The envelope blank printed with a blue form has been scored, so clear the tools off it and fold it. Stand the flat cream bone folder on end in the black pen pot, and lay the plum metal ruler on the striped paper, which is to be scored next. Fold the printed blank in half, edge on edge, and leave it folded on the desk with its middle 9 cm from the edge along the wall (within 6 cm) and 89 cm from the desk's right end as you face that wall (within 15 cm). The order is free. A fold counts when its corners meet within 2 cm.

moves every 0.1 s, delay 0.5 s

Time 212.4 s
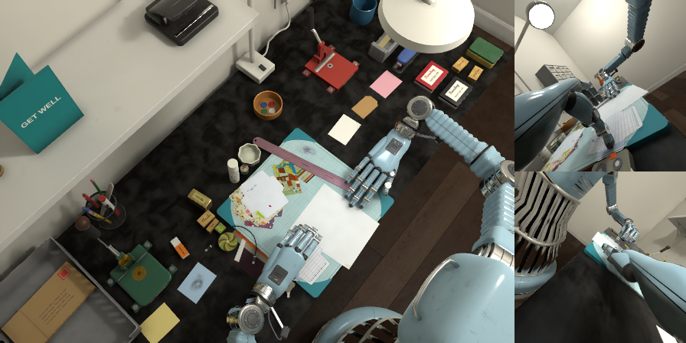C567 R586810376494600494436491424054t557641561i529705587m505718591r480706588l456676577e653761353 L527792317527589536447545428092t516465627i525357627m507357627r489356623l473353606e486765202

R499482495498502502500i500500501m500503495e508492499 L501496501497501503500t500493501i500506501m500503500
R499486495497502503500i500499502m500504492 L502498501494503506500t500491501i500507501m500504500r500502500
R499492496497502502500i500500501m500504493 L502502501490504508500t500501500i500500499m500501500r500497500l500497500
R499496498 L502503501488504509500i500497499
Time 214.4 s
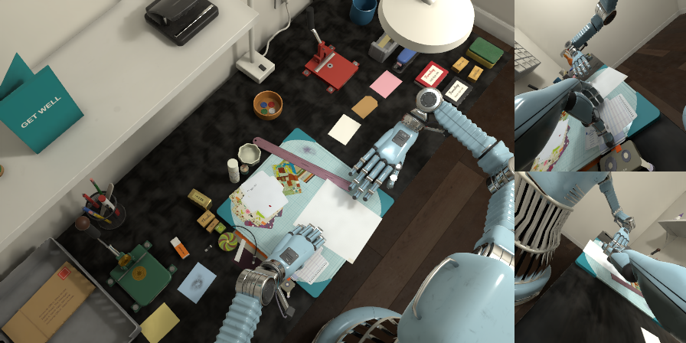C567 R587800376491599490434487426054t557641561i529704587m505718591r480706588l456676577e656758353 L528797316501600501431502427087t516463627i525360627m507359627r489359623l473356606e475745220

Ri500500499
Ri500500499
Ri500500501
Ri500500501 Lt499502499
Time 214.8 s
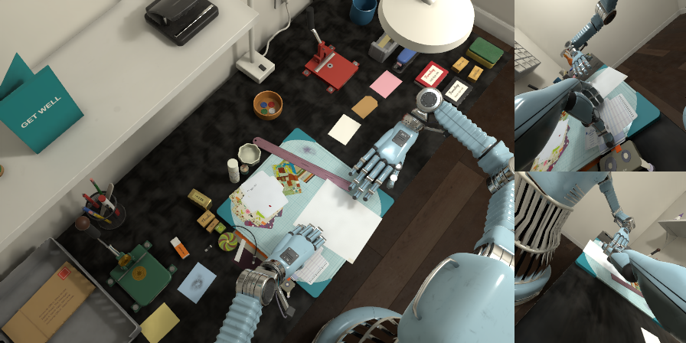C567 R587800376491599490434487426054t557641561i529704587m505718591r480706588l456676577e656758353 L528797316501600501431502427087t516463627i525360627m507359627r489359623l473356606e475745220

hold
Ri500500499 Lt499503499
Ri500500499 L500501500500500500500m500501500l500501500
L500502500
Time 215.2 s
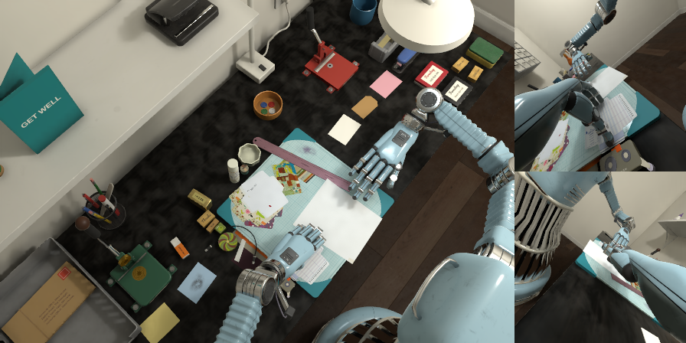C567 R587800376491599490434487426054t557641561i529704586m505718591r480706588l456676577e656758353 L528797316501600501431501427086t517461627i525360627m507359627r489359623l473356606e475745220

L500503500500500500500
Ri500500501
hold
L500502499t500498500i500503500m500503500r500503500l500502500
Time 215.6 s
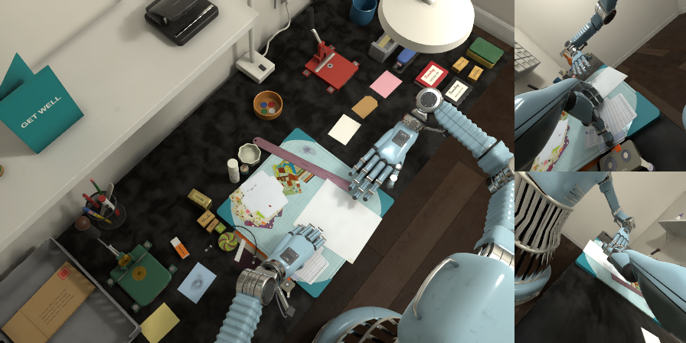C567 R587800376491599490434487426054t557641561i529704587m505718591r480706588l456676577e656758353 L528797316501600501431501427086t516462627i525360627m507359627r489359623l473356606e475745221

Lt500497501m500502501r500506500l500506500
Ri500500499 L500502499500500500500t500493501i500505501m500503500r500506500
Li500504501m500503500r500504500l500504500
Ri500500499 Lt500496500m500502500r500503500l500502500
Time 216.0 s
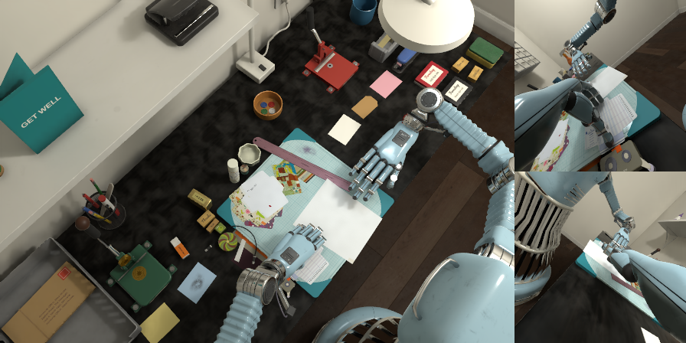C567 R587800376491599490434487426054t557641561i529704587m505718591r480706588l456676577e656758353 L528797316501600501431501427086t516463627i525360627m507360627r489359623l473357606e475745221

Lt500496500i500503500m500502500r500503500l500503500
Ri500500501 Lt500495500i500504500m500503500r500503500l500503500
Lr500503500l500503500
Lt501494500i500505500m500504500r500504500l500503500
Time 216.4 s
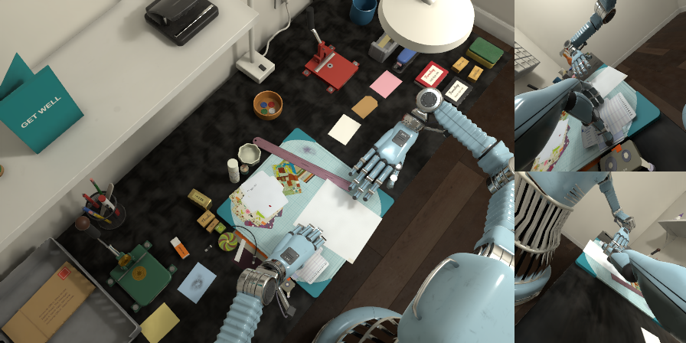C567 R587800376491599490434487426054t557641561i529704587m505718591r480706588l456676577e656758353 L528797316500600501431501427078t516458628i525363628m507363627r489365623l473363606e475744221

L500502500i500505500m500504500r500504500l500503500
Ri500500499 Lt500495500i500506500m500505500r500504500l500503500
Li500505500m500504500r500504500l500504500
L501501499t500497500i500504500m500504500r500504500l500505500
